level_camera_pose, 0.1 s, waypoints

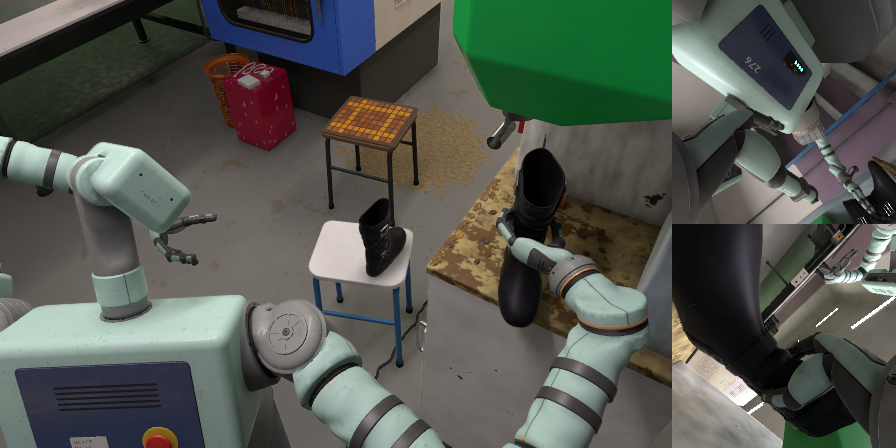R 253 565 545, 32 4 95, -95 0 32, 47, tips 13 13 104, 17 73 107, 4 73 105. L -289 595 583, 99 5 -16, 16 0 99, 81, tips 13 10 103, 18 -88 105, 4 -90 105. Camera 1509, -7 71 71, 100 10 0
R563641386532504595405500532047t500500500i500500500m500500500 L428649396599505484516500599081t500500500i500500500m500500500

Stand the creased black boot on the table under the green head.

R577640398550504586414500550032t499531490i500486499m500481496 L428649396599506485515500599081t500501500i500499500
